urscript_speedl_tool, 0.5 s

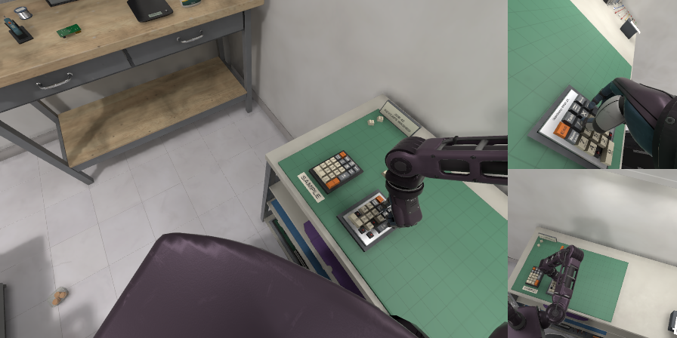R 347 534 147, -5 99 10, 49 11 -87, 10, tips 13 22 105, 13 54 105, 5 36 62, -8 33 56, -18 32 50. Base. Camera 587, 0 89 46, 100 0 0

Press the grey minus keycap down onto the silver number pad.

speedl(in_tool([0.002, -0.003, -0.028, -0.03, 0.04, 0.39]), a=5)
rq_move(162)
set_thumb([-0.002, -0.013, 0.000])
set_index([0.000, 0.015, -0.002])
set_middle([0.000, 0.000, 0.000])
set_ring([0.000, 0.000, 0.000])
set_little([0.000, 0.000, 0.000])
set_base([0.000, 0.000, 0.000])
